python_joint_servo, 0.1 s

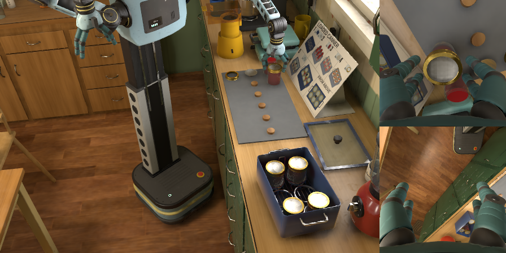R joints 41 134 -13 119 -44 101 102, 264 -394 1410, 0 0 -100, 0 100 0, 112, tips 19 -66 131, 19 66 131, -19 66 131, -19 -66 131. L joints 44 78 -66 98 -103 70 -130, 414 426 1013, 1 0 -100, -87 -49 -1, 76, tips 19 46 131, 19 -46 131, -19 -45 131, -19 45 131. Torso joints 905. Base. Camera 1479 -903 2081, -62 45 -65, 64 77 -8
right.servo_j([0.708, 2.337, -0.228, 2.073, -0.764, 1.765, 1.785])
right.gripper.move(0.112)
right.move_thumb(0.019, -0.066, 0.131)
right.move_index(0.019, 0.066, 0.131)
right.move_middle(-0.019, 0.066, 0.131)
right.move_ring(-0.019, -0.066, 0.131)
left.servo_j([0.765, 1.363, -1.151, 1.717, -1.791, 1.217, -2.271])
left.gripper.move(0.076)
left.move_thumb(0.019, 0.046, 0.131)
left.move_index(0.019, -0.046, 0.131)
left.move_middle(-0.019, -0.045, 0.131)
left.move_ring(-0.019, 0.045, 0.131)
torso.move(0.905)
base.move(0.000, 0.000, 0.000)

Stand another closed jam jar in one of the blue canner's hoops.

right.servo_j([0.706, 2.337, -0.227, 2.073, -0.765, 1.764, 1.786])
left.servo_j([0.744, 1.361, -1.125, 1.714, -1.788, 1.224, -1.643])
left.gripper.move(0.074)
left.move_thumb(0.019, 0.045, 0.131)
left.move_middle(-0.019, -0.046, 0.131)
